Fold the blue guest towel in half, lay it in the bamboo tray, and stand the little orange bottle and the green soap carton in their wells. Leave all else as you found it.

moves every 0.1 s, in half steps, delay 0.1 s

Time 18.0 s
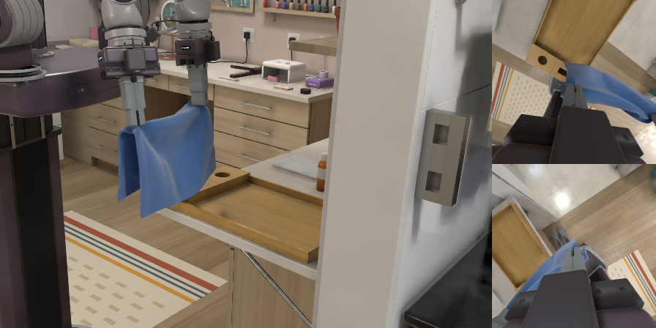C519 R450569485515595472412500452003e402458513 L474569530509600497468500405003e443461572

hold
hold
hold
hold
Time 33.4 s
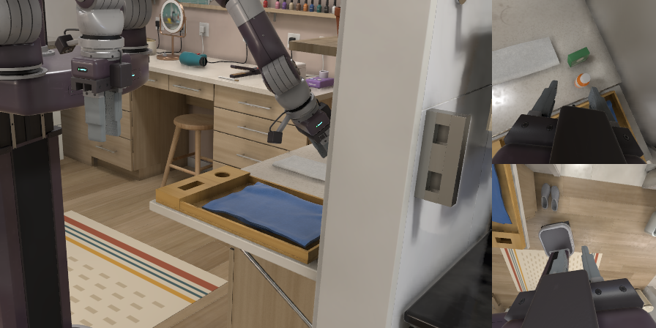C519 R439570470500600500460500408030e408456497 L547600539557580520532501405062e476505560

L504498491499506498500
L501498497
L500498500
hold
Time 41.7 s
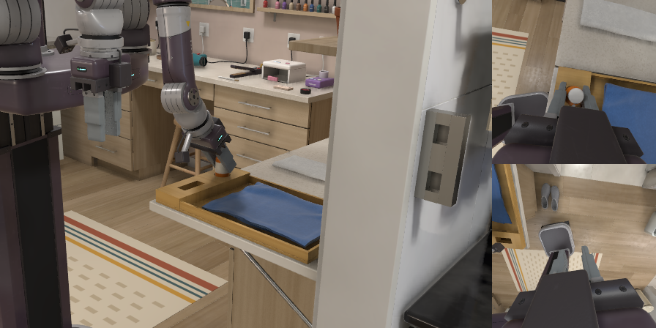C519 R439570470500600500460500408030e408457497 L487613561541579546575499434031e452501552

hold
hold
hold
L498498501500500500522
hold
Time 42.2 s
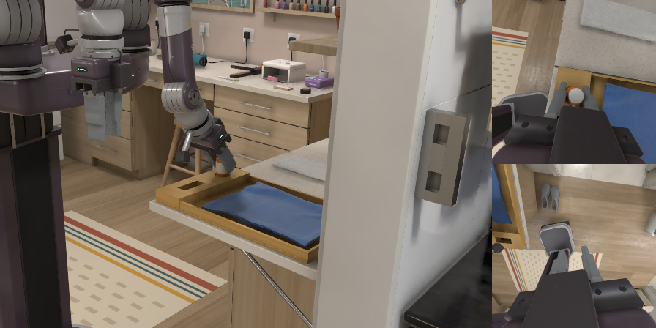C519 R439570470500600500460500408030e408457497 L487613561541579546575499434031e452501553

hold
hold
L497496502
L490478495
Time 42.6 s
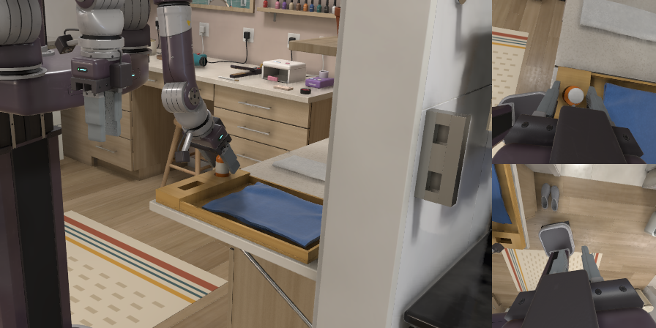C519 R439570470500600500460500408030e408457497 L487613561540579546575499434053e452501553

L484456486
L482436483
L482422483
L487414499
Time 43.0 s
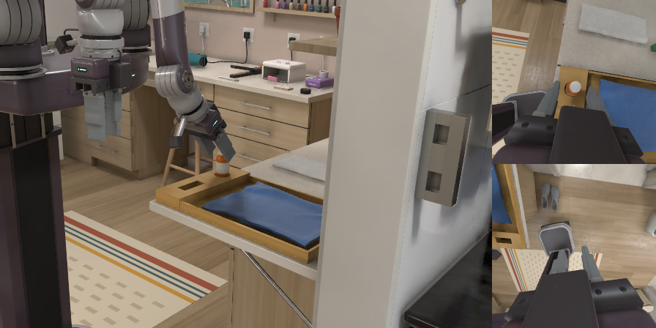C519 R439570470500600500460500408030e408457497 L483602558541579545575499434053e448494554

L496414517501500502495
L505436535495508508500
L514458548490516514490
L519462564487518517500
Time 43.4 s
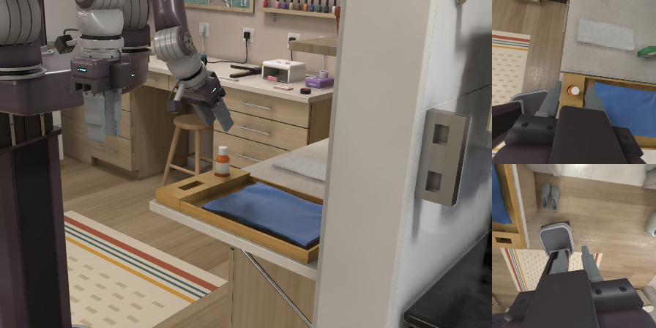C519 R439570470500600500460500408030e408457497 L483587562540582541572500430043e444479563

L523460575486518518495
L525460581487520517500
L524460580487520517496
L522460576489518516500
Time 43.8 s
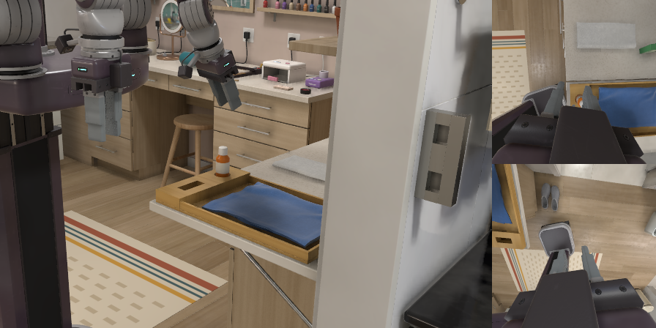C519 R439570471500600500460500408030e408457497 L489579578532591525560501420034e444466582

L521462572491516515497
L519468561491514513500
L517474550492512510500
L510484531497506507500
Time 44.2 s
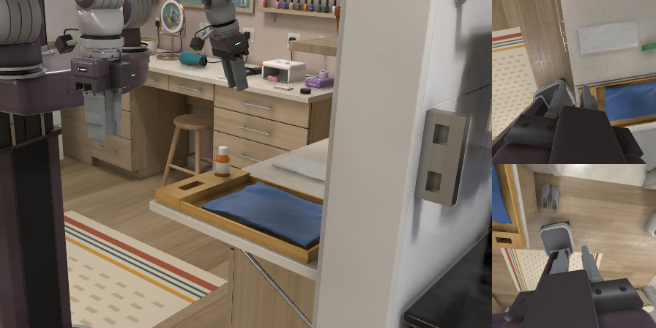C519 R439570471500600500460500408030e408457497 L493571592524596513550499413031e445457595

hold
hold
hold
hold
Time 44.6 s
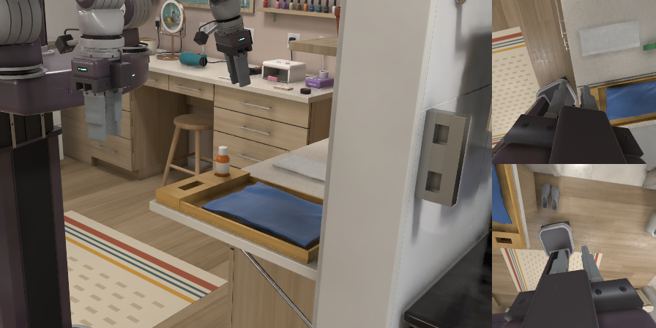C519 R439570471500600500460500408030e408457497 L494570594522597512549500413031e446455597

hold
R504500502
R522504510499500494500
R558510521498498485500
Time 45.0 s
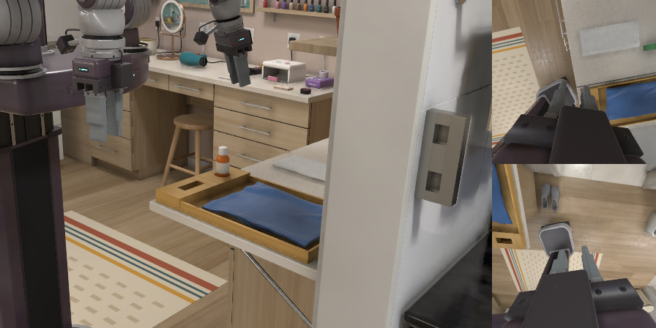C519 R441570471501600500460500408030e408457497 L494570594523597513549500413031e446455597

R596514537496498474500
R627518555495500465500
R645520574492502460500
R648518589490504457500
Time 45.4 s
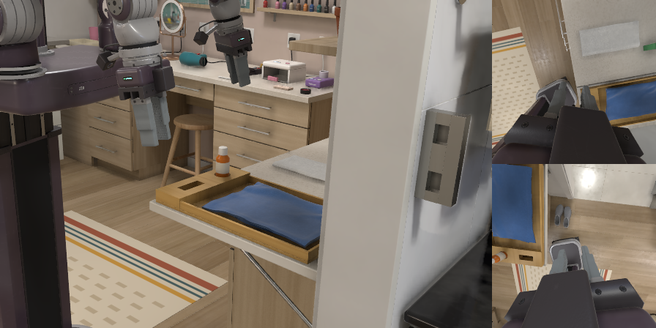C519 R464574480520598496461504408030e416460499 L494570594523597513549500413031e446455597

R638514600489508455500
R619508607486510459500e557532573
R595504611482512464500e542536587
R564502602480514468500e534538592
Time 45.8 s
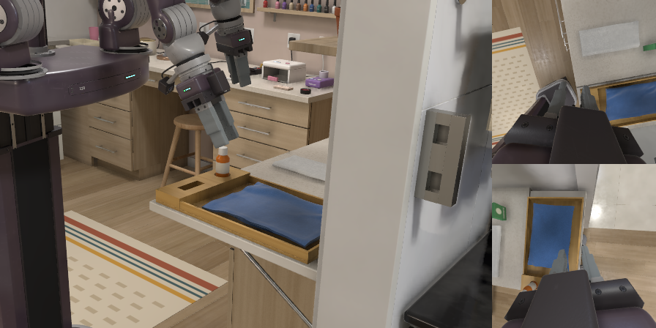C519 R492579501547587483456506410030e431467511 L495570594523597513549500413031e446455597

R534502585480512472500e522534585
R513502570481510477500e513532574
R501500551484508482500e503526562 Le506496499
R494500532488506489500
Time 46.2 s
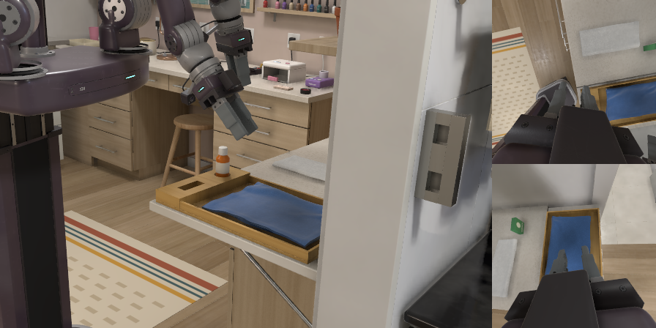C519 R499580519559573466448502414030e437474530 L494570595523597513549500413031e445455597

R493500516
R496500505499500498500
hold
hold
hold
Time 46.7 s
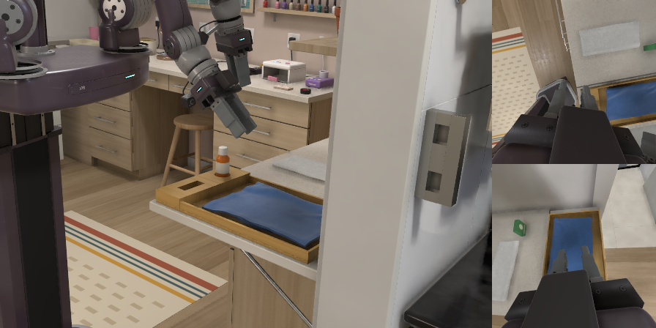C519 R498580522561570462447500416030e437477536 L494570594522597513549500413031e446455597

hold
R496498498
hold
R496498498
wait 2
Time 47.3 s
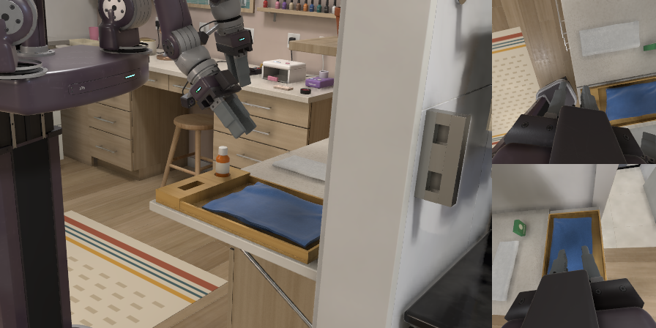C519 R498580522561570462447500415030e437477536 L494570594522597513549500413031e446455597

hold
B500505500
B499514500
B498526500
B497537500
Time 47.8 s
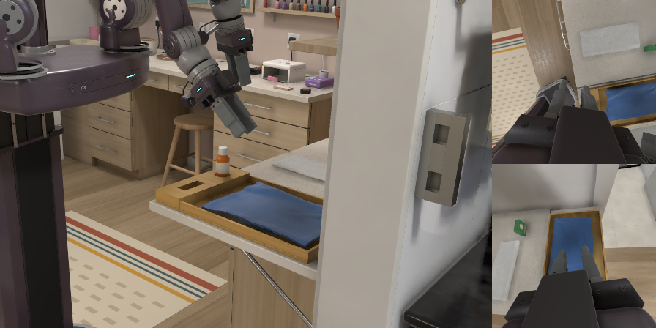C519 R499580523561570462447501415030e438477538 L495570596523597513549501413031e447455600

B496547500
B496554500
B496558500
B495562500
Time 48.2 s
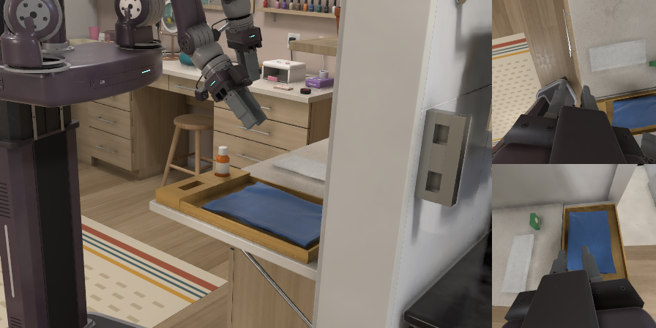C519 R505580543561570462447500415030e444477557 L502570616522597513549500413031e454455618

B495561500
B496559500
B496556501
B496549501
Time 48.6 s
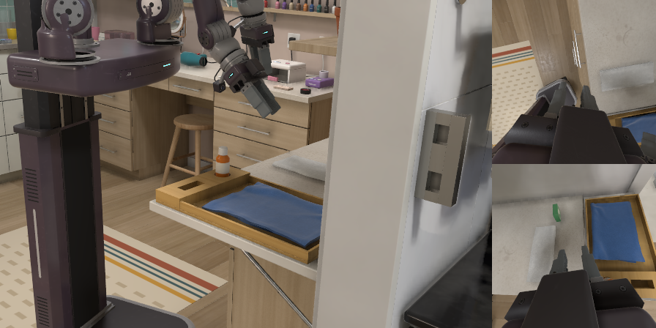C519 R514580569561570462447500415030e453477582 L511570641522597513549500413031e462455644

B497540500
B498529500
B499518500
hold
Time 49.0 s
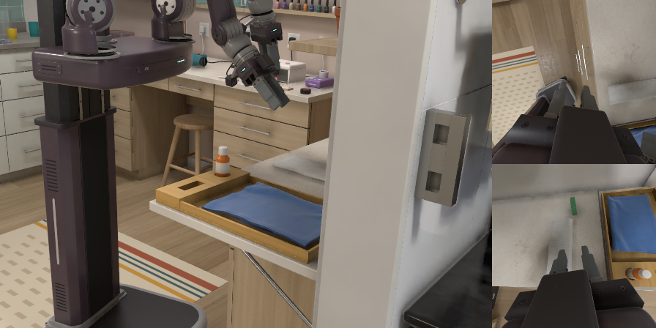C519 R520580586561570462447500415030e459476599 L517570659522597512549500413031e468455661

hold
hold
hold
hold
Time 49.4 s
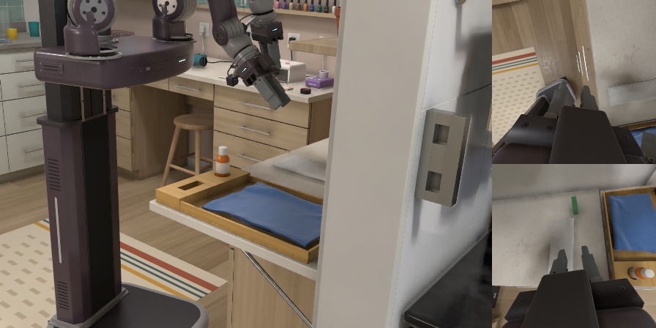C519 R521580587561570462447500415030e459476601 L517570659523597513549500413031e469455662

R499500503 L499500503
R497510499e500512500 L497510499e500512500
R496526498e500528500 L496526498e500528500
R496538498e500538500 L496536498e500538500
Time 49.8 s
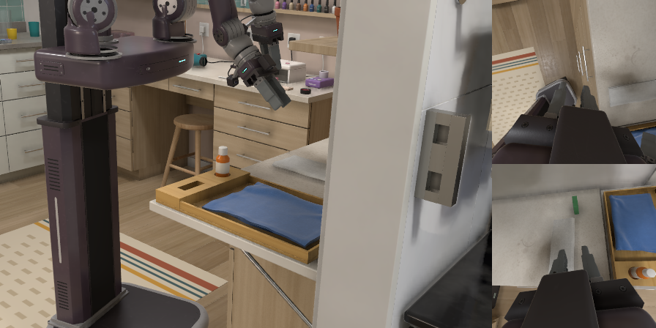C519 R521581587561570462447500415030e460478601 L517571660522597513549500413031e469456662

R499538498e500540500 L499538498e500540500
R497530499e497534499 L497532499e497534499
R497514499 L497514499e496518500
hold
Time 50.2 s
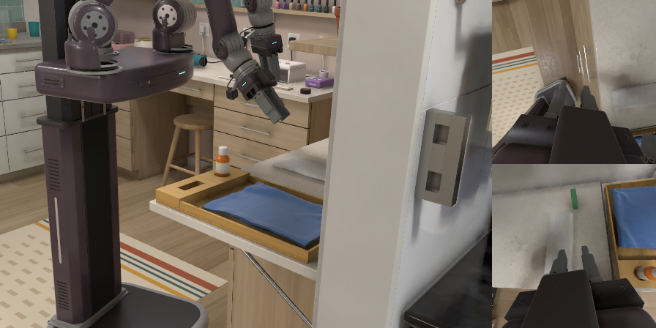C519 R521590587561570462447500415030e459486601 L517580660522597513549500413031e469464662

hold
hold
hold
R521508480498504497505
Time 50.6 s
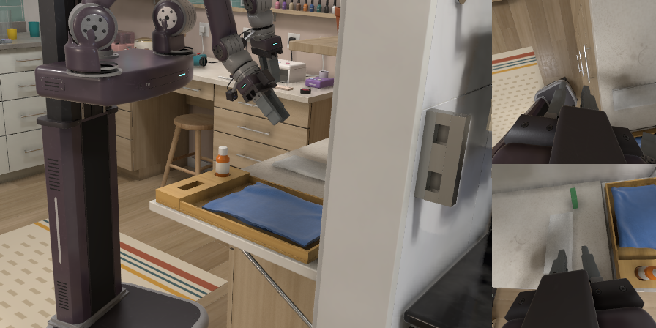C519 R521590587561570462447500415030e459486601 L517580660522597513549500413031e469464662

R546518460496508493512
R560522449495510492500
R566524443495512492507
R567524442494512490500
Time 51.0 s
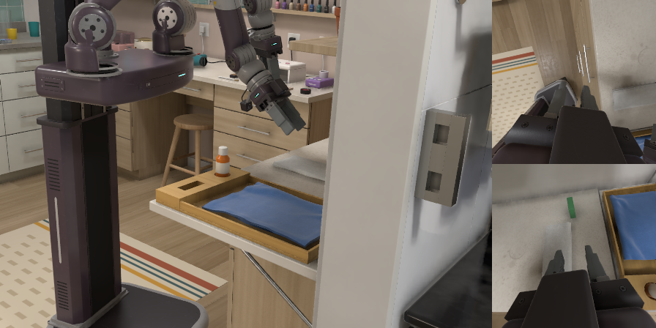C519 R531594578561566456441500419049e466493598 L517580660523597513549500413031e469464662

R567522444494510490500
R569520448496504493500
R570522449497498495500
R565520453497496495500
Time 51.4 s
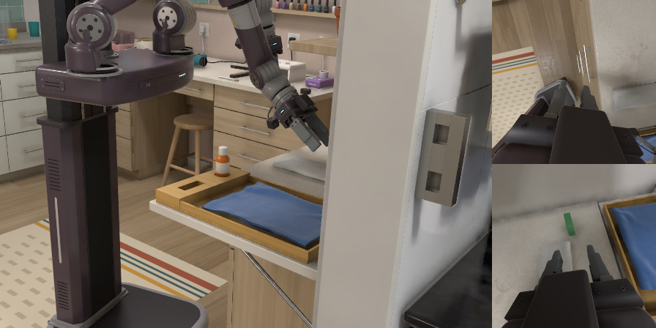C519 R547600566561561450437500423049e475504592 L517580660523597513549500413031e469464663

R561516457497496495500
R555514463
R545512470500496496500
R528506480
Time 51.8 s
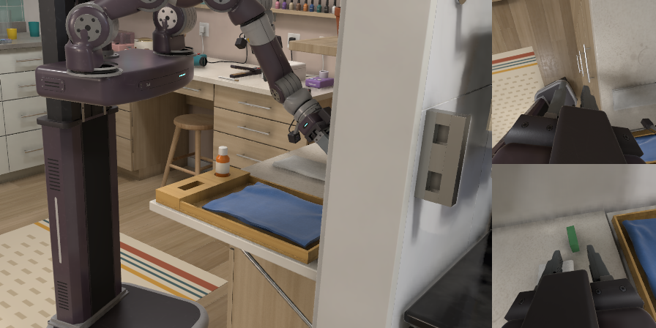C519 R560604557564558450438500421049e480515586 L517580660523597513549500413031e469464663

R514502492499498498500
hold
R499498498
hold
hold
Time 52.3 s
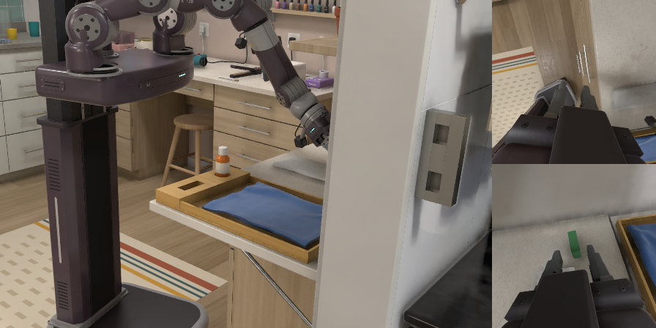C519 R563605555565558450439500421049e482518584 L517580660522597513549500413031e469464663

hold
R510512489500494500500
R521528480500490500500
R523532476500492500500
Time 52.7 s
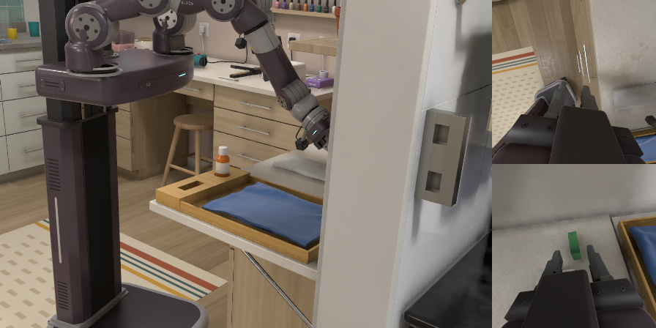C519 R565607553566557452441500419049e482520583 L517580660522597513549500413031e469464663

R522528479
R519522486
R514514489501498497500
R506506494
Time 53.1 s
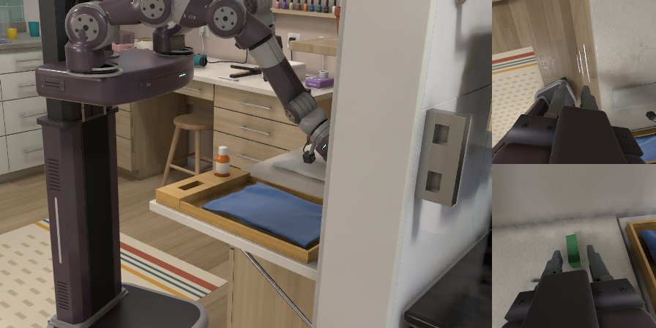C519 R570613549567558454443500418049e484528579 L517580660522597513549500413031e469464663

hold
R498498501500500500500
R498498501500500500460
hold
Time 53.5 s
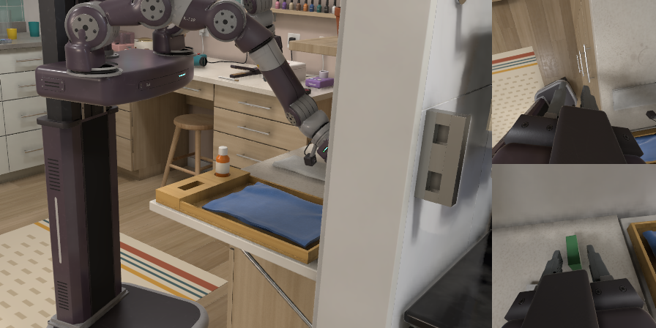C519 R571614549568557454444500417046e484530579 L517580660522597513549500413031e469464663

hold
hold
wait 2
R493476500
R486452504500496500500
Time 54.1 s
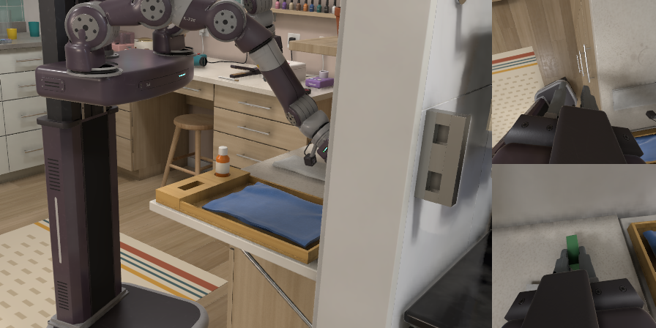C519 R571614549568557454444500417021e484530579 L517580660522597513549500413031e469464663

R471444511500484500500
R455450514500472500500
R438458506501468502500
R428466493501468502500 L497498499
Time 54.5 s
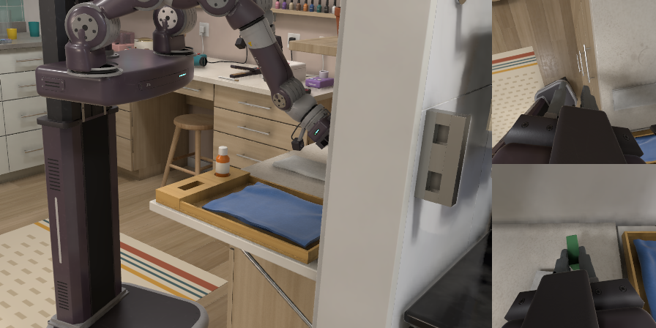C519 R563602551574557464457500410021e480516577 L517580660522597513549500413031e469464663

R429476488501468502500
R433484483500466500500
R425486478500464500500
R415486473503464501500
